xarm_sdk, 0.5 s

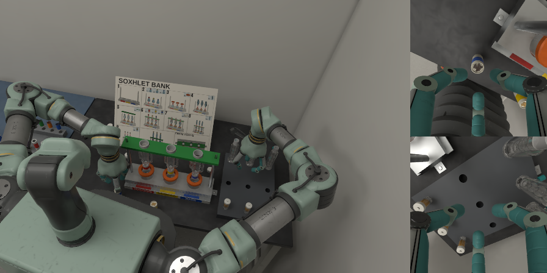R 556 -278 151, 0 1 -100, 64 -77 0, 44, tips 0 -30 146, 26 15 146, -26 15 146. L 331 145 103, -1 -1 -100, 94 -34 0, 37, tips 0 26 146, 23 -13 147, -23 -13 147. Base. Camera -136 -253 1008, 66 14 -74, 32 -94 10
right.set_servo_cartesian([556.0, -278.1, 151.0, -179.8, -0.4, 39.7])
right.set_gripper_position(260)
right.move_thumb(0.0, -30.2, 146.2)
right.move_index(25.9, 14.5, 146.2)
right.move_middle(-25.5, 14.5, 146.1)
left.set_servo_cartesian([331.3, 145.0, 103.5, -179.7, 0.4, 70.2])
left.set_gripper_position(219)
left.move_thumb(0.0, 26.2, 146.4)
left.move_index(23.0, -12.8, 147.0)
left.move_middle(-22.7, -13.4, 146.8)
base.move(0.0, 0.0, 0.0)

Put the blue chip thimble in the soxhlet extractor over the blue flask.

right.set_servo_cartesian([556.1, -278.3, 150.9, -179.8, -0.4, 39.7])
right.move_thumb(0.0, -30.3, 146.2)
right.move_index(25.2, 14.7, 146.1)
right.move_middle(-25.7, 14.5, 146.1)
left.set_servo_cartesian([331.5, 148.1, 88.1, -179.9, 0.2, 70.3])
left.set_gripper_position(218)
left.move_thumb(0.0, 26.5, 146.8)
left.move_index(23.3, -12.8, 147.2)
left.move_middle(-22.6, -13.5, 146.9)
base.move(0.0, 0.1, 0.0)
